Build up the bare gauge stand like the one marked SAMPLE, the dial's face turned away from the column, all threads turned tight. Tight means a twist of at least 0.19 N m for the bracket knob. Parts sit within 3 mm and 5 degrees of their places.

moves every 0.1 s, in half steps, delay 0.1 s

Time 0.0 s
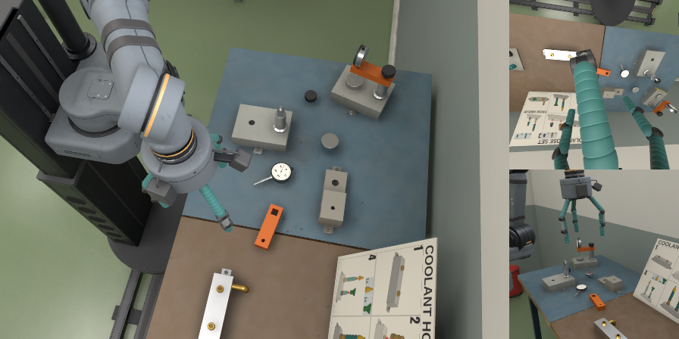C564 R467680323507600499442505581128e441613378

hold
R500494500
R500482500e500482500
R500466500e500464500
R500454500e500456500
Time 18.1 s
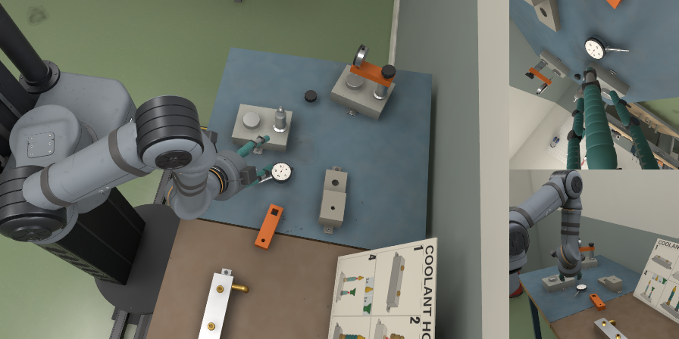C564 R490742373544564564465577447069e462636327

R519512378498478501503
R516516381498480501500
R512524400496486501500
R511530426496492501500e491532446
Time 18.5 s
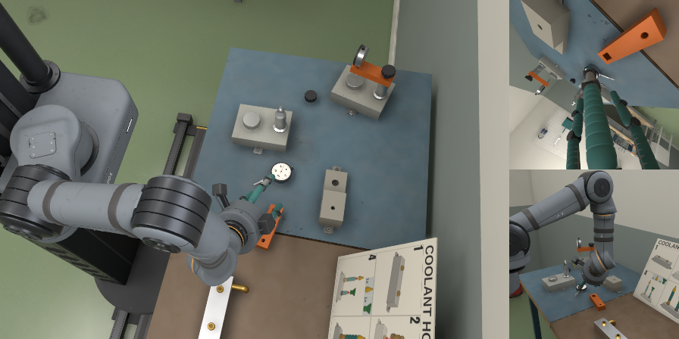C564 R494744347532564570474577442072e463639298

R508524463
R502514489
hold
R503502501
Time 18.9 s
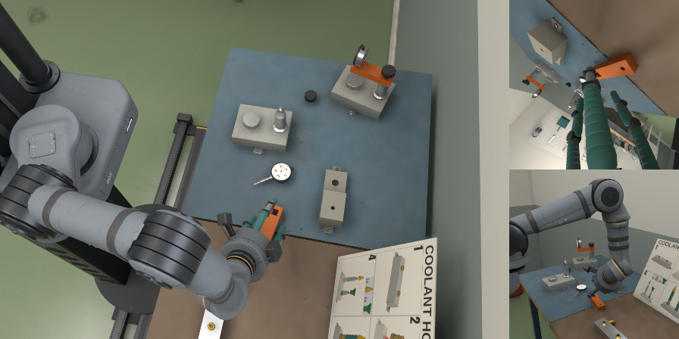C564 R495749337529565571476576440072e462644290

hold
hold
hold
R498516501500498500494
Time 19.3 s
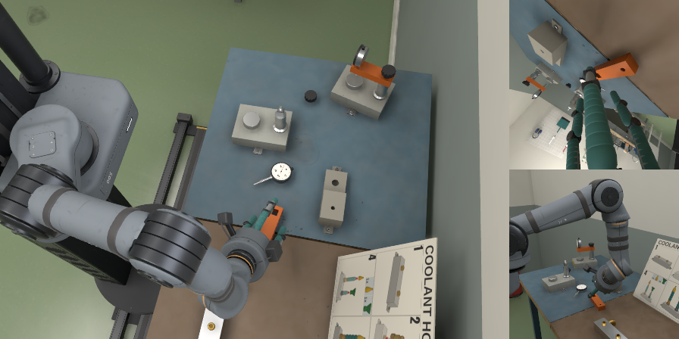C564 R495750337529565570475576440072e462644291

R497534499500498500486
R499546498
R499546498499500498491
R498532501
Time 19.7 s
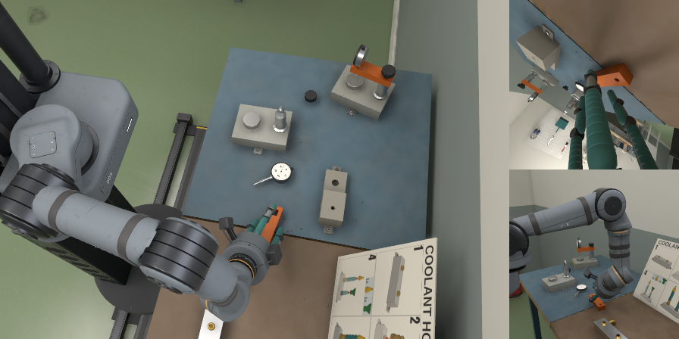C564 R495757337529565571476576440057e464650289

R500518500
hold
hold
hold
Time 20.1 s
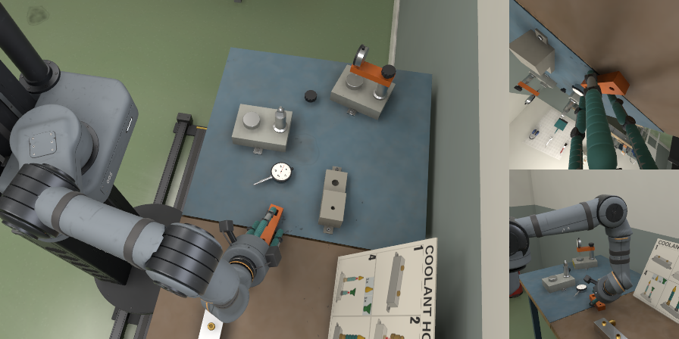C564 R495761337529565570477576439056e465654289

hold
R500500500501500502470
R500500500501502502500
hold
hold
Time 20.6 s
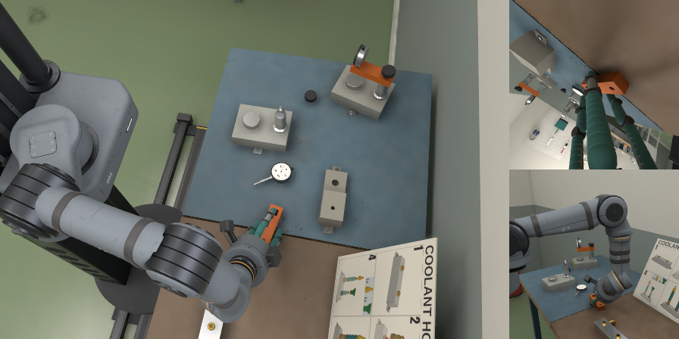C564 R495761337529565570476576440044e465654289

hold
hold
hold
R500500500
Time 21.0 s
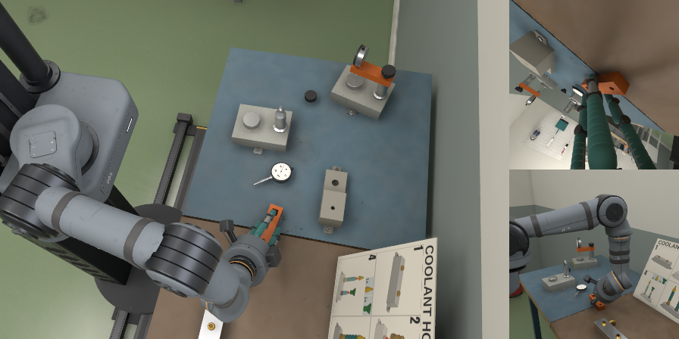C564 R495761337529565570476576440040e465654289

hold
hold
R500476500
R501448502501504502500
R501424508501522508500
